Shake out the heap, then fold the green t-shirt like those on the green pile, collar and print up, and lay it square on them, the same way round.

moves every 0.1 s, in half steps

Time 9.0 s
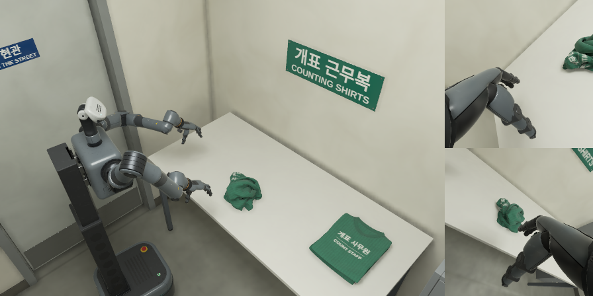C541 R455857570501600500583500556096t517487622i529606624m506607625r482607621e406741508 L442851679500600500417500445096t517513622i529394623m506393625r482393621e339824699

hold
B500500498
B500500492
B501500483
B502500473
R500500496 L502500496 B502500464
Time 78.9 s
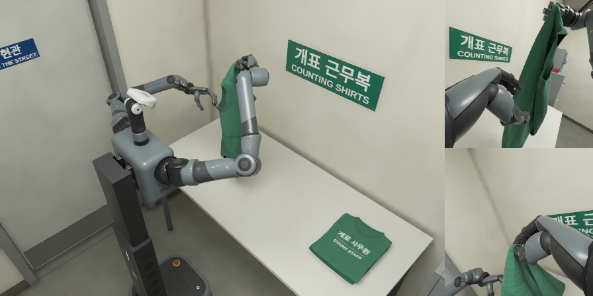C541 R510701623435548559554474580000t517544620i524556624m506556624r487552621e516748510 L472771648532553422407531483051t516487624i527419625m506419625r484419621e348777671

L510550477471486506500
L514550475472486505500
L516550472470486504500i500499500r500499500
L519550469470486504500
L522550469471486506500
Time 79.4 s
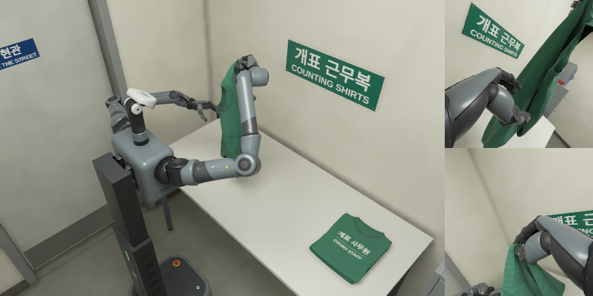C541 R510700623435548559554474580000t517544620i524556624m506556624r487552621e516748510 L476784641541532415409519464053t516488624i527418625m506418625r484418621e345781669

L523548467471486506500
L522546466472486505500t500501500m500499500
L519542466475488505500
L518536470478490504500
L514528478483492504500
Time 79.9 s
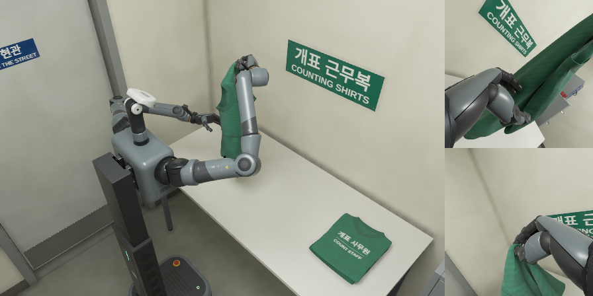C541 R510700623435548559554474580000t517544620i524556624m506556624r487552621e516748510 L483796632549511414413502450054t516488624i527418624m506418625r484418621e349782671

L510520485487494502500
L504510493494496500500
hold
hold
hold
L500500500
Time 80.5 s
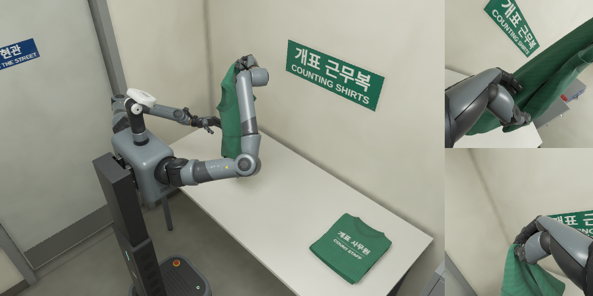C541 R510700623435548559554474580000t517544620i524556624m506556624r487552621e516748510 L484798630552508415414500448054t516488624i527418624m506418625r484418621e351780672

hold
hold
hold
hold
hold
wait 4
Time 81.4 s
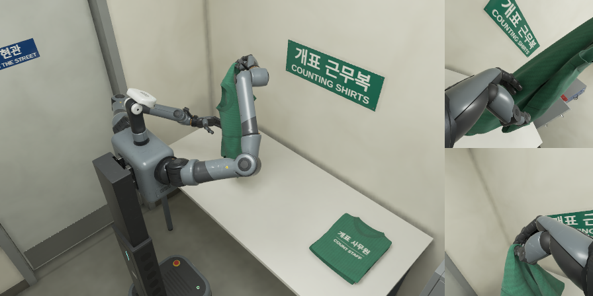C541 R510700623435548559554474580000t517544620i524556624m506556624r487552621e516748510 L484798630551509415414500448054t516488624i527418624m506418625r484418621e351780672

hold
hold
hold
hold
hold
hold
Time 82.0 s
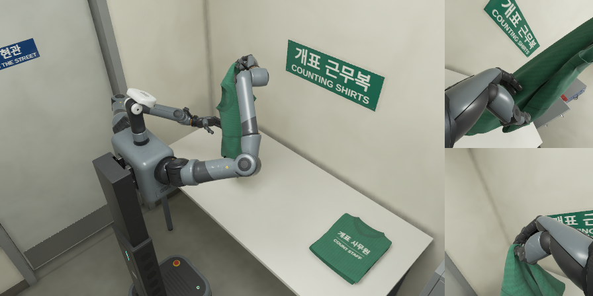C541 R510700623435548559554474580000t517544620i524556624m506556624r487552621e516748510 L484798630551509415414500448054t516488624i527418624m506418625r484418621e351780672

hold
hold
hold
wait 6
L499498492500498500500t501501500i500499500r500499500
L500496484500496500500t501502500i500498500m500498500r500498500
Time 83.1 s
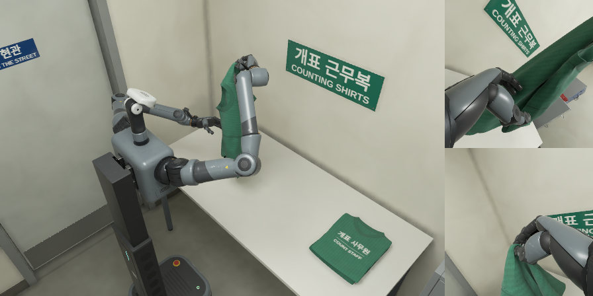C541 R510700623435548559554474580000t517544620i524556624m506556624r487552621e516748510 L484798630552509415415500448054t516488624i527418624m506418625r484418621e352779672

L501492477500494500500
L502490470498492499500t500502500i500498500m500498500r500498500
L505490464498490499500t500503500i500498500m500498500r500498500
L509492463500488500500i500498500r500498500
L516494463500488500500
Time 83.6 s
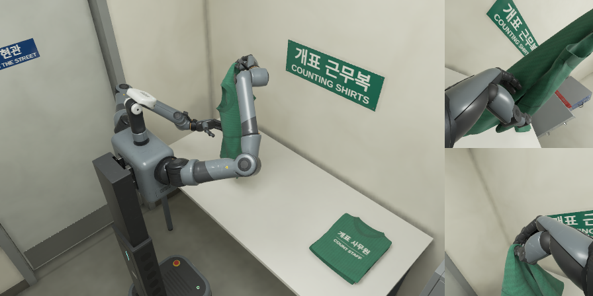C541 R510700623435548559554474580000t517544620i524556624m506556624r487552621e516748510 L485795622559507419419500441061t517492624i527415625m506415625r484415621e359766675

L522496466500492500500t499500500
L523496467498494499500t500499500
L525496468498494499500i500501500r500501500
L523496470500494500500
L521498473500496500500
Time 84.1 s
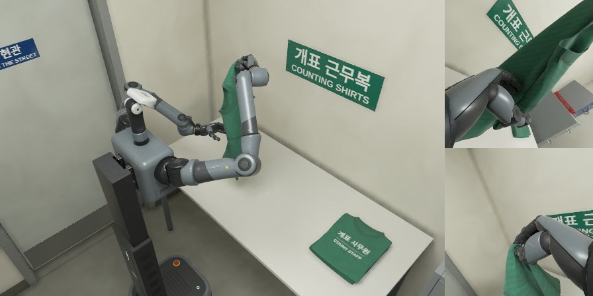C541 R510701623435548559554474580000t517544620i524556624m506556624r487552621e516748510 L492794613564506424424500435060t517492624i527415625m506414624r484415621e371764676

L516498479500496500500
L510500485
L504500493
hold
hold
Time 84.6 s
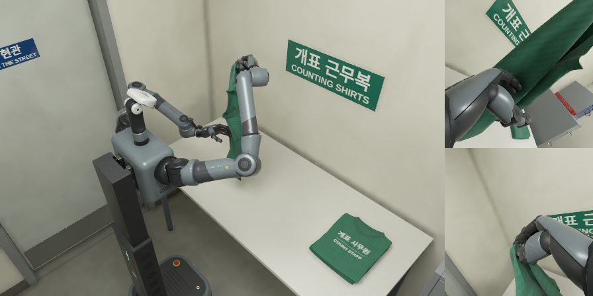C541 R510700623435548559554474580000t517544620i524556624m506556624r487552621e516748510 L494794610566506425425500434060t517492624i527415625m506414624r484415621e376765677

Lt500497500i500503500m500503500r500503500
Li500502500m500501500r501506500
Lt500491500i500505500m500503500
Lt500499500i500501500m500501500r500502500
Lt500493500i500505500m500503500r500503500
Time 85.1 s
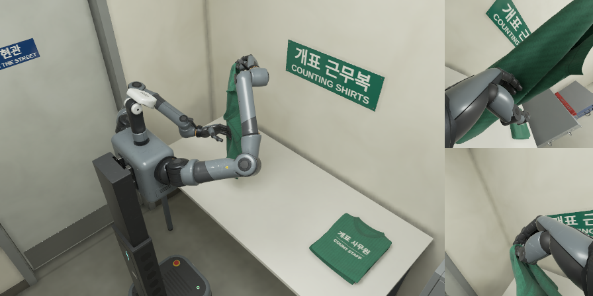C541 R510700623435548559554474580000t517544620i524556624m506556624r487552621e516748510 L494794610566506425425500434052t517486624i527419625m506417625r484420621e376764677

L500500500t500499500i500502500r500501500
Lt500498500m500501500r500503500
Lt500502500m500503500r500499500
Lt500499500i500503500r500502500
Lt500501500i500500501m500502500r500502500
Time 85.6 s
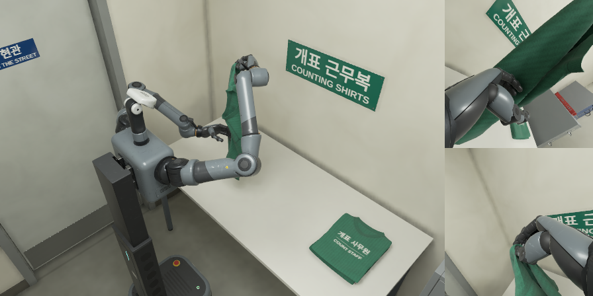C541 R510700623435548559554474580000t517544620i524556624m506556624r487552621e516748510 L494794610566506425425500434046t517484624i526423625m506421625r485423621e376765677

Lt500494500i500503500r500504500
Lt500498500m500502500r500501500
Lt500496500i500503500r500504500
Lt500501500i500501500m500503500r500499500
Lt500498500i500502500r500502500
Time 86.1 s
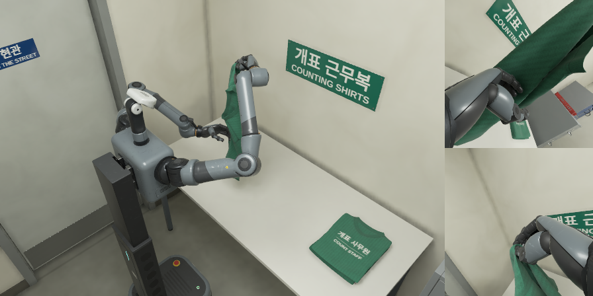C541 R510700623435548559554474580000t517544620i524556624m506556624r487552621e516748510 L494794610566506425425500434040t517481624i526425625m506424625r485426621e376765677

Lm500501500r500503500
Lt500493499i500504500m500501500r500505500
Lt500499500i500501500r500502500
Lt500494499i500504499m500503499r500503500
Lt500500501i500502500m500502500r500501500
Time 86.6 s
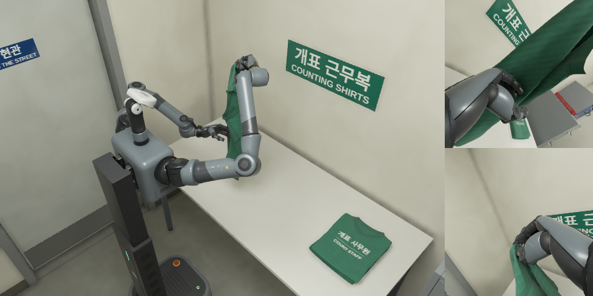C541 R510700623435548559554474580000t517544620i524556624m506556624r487552621e516748510 L494794610566506425425500434032t517476623i526429624m506426624r485430621e376765677

Lt500499500m500505500r500501500
Lt500495499i500503500m500501500r500502500
Lt500498500i500502500m500501500
Lt500501500i500501500m500502500r500502500
Lt500496499i500503499r500503500
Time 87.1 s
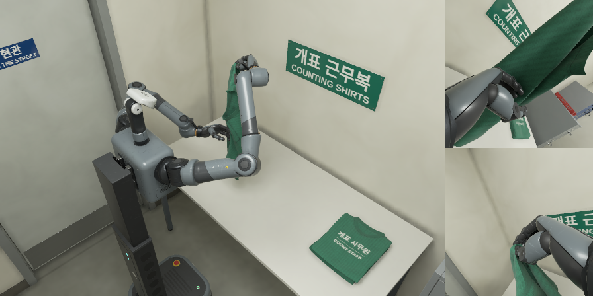C541 R510700623435548559554474580000t517544620i524556624m506556624r487552621e516748510 L494794610566506425425500434027t517474623i525432625m506429624r486433621e376765677

Lt500499500i500502500m500501500r500501500
Li500501500r500501500
Lt501495499i500503500m500502500r500502500
Lt500500501i500501500m500502500
Lt500499500i500502500m500504500
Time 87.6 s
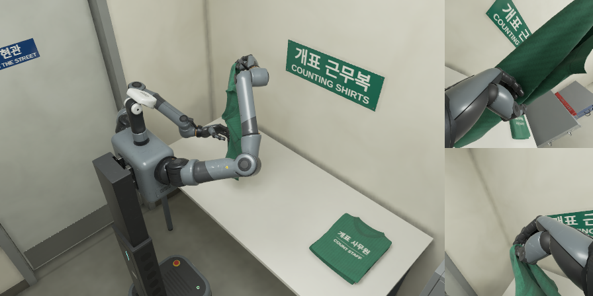C541 R510700623435548559554474580000t517544620i524556624m506556624r487552621e516748510 L494794610566506425425500434021t517471623i525435624m506432624r486436621e376765677

Lm500504501
Lt500495499i500502500m500501500r500503500
Lt500500501i500501500m500502500r500499500
Lt500498500i500501500m500502499r500503500
Lt501493498i500504499m500504499r500504500
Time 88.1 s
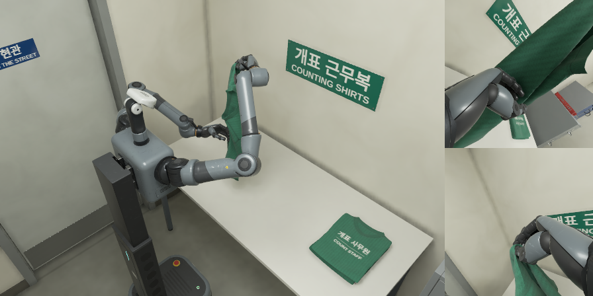C541 R510700623435548559554474580000t517544620i524556624m506556624r487552621e516748510 L494794610566506425425500434017t517469624i525436624m506435624r486437621e376765677

Lt500498500i500503500m500504500r500502500
Lt500495499i500502500m500501500r500502500
Lt499503502i500499501m500500501r500499500
Lt500499500i500501500m500501500r500503500
Lt501491497i500506498m500504499r500504500
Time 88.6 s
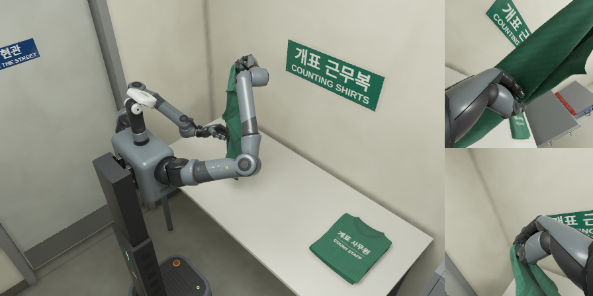C541 R510700623435548559554474580000t517544620i524556624m506556624r487552621e516748510 L494794610566506425425500434010t517466623i525439624m506438624r486441621e376765677

Lt500498500i500503500m500504500r500502500
Lt500495499i500502500m500501500r500502500
Lt499505502i500498501m500500501r500499500
Lt500499500i500501500m500501500r500502500
Lt501493498i500504499m500503499r500503500
Lt500498501i500503501m500505500r500505500
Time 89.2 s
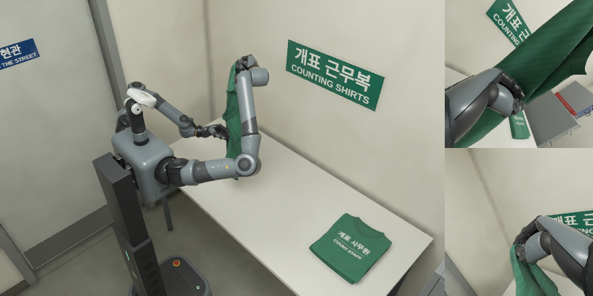C541 R510700623435548559554474580000t517544620i524556624m506556624r487552621e516748510 L494794610566506425425500434002t517460622i524443624m506442624r487444621e376765677

Lt500499501i500503501r500505500
Lt499500502i500503501m500504501r500505500
Lt500497500i499506499m500505500r500505500
Lt500495500i499506499m500505500
Lt500494500
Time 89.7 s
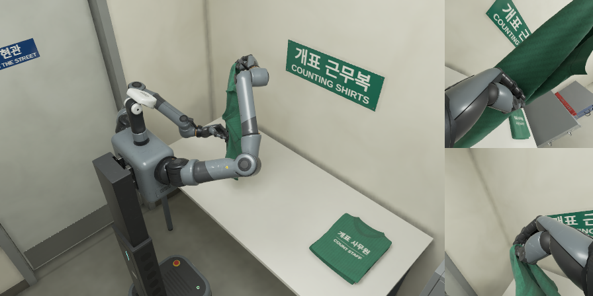C541 R510700623435548559554474580000t517544620i524556624m506556624r487552621e516748510 L494794610566506425425500434000t517459624i524447625m506449625r487452621e376765677

Lt501487495i499508497m500503498
Lt503475489i499515494m500508496
Lt505467483i498520491m500510494
Lt505469485
Lm500510495
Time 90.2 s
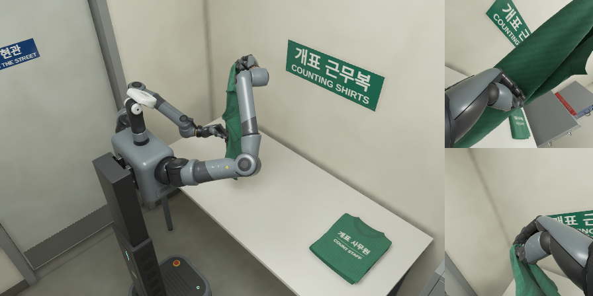C541 R510700623435548559554474580000t517544620i524556624m506556624r487552621e516748510 L494794610566506425425500434000t515455623i524449625m506449625r487452621e376765677

hold
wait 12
L496500502i498519492
L492500503t505477490i499516494m500508496r500499500
L488498505498500499500t503495497i500502499m500499499r499494500
L483498507t502501499i500500499m500500499r500496500
